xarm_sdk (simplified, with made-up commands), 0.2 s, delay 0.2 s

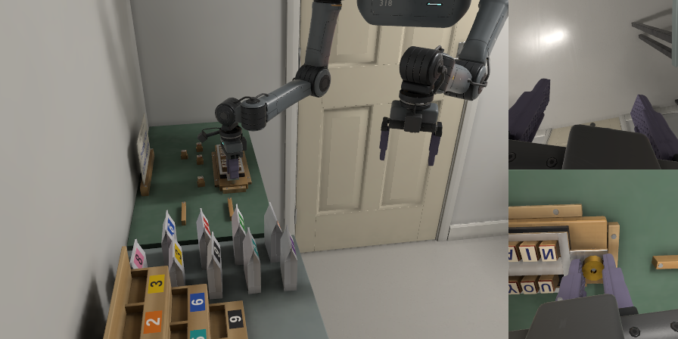R 351 -478 58, 0 0 -100, 83 55 0, 23. L 565 29 291, 0 0 -100, 0 -100 0, 94. Base. Camera 1543 -15 773, -83 -27 -48, -30 95 -2
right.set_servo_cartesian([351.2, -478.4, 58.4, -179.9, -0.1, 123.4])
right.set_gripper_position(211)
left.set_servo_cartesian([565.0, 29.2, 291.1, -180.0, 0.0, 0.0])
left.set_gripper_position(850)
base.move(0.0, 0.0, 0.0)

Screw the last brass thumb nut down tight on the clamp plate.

right.set_servo_cartesian([351.4, -478.4, 58.5, -179.9, 0.0, 122.8])
right.set_gripper_position(346)
left.set_servo_cartesian([565.0, 29.2, 291.2, -180.0, 0.0, 0.0])
base.move(0.1, 0.1, 0.0)
